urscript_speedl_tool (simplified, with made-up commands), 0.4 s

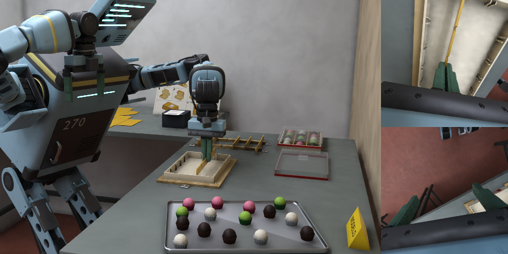R -312 213 1388, 0 100 0, 59 0 81, 110. L 55 411 1419, 1 100 2, -96 0 28, 2. Base. Camera 458, 0 22 98, 100 -1 0

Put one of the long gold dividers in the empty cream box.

right: speedl(in_tool([0.000, 0.000, 0.000, 0.00, 0.00, 0.00]), a=5)
right: rq_move(0)
left: speedl(in_tool([0.004, -0.001, 0.017, 0.00, 0.03, 0.00]), a=5)
left: rq_move(248)
set_base([0.000, 0.000, 0.000])
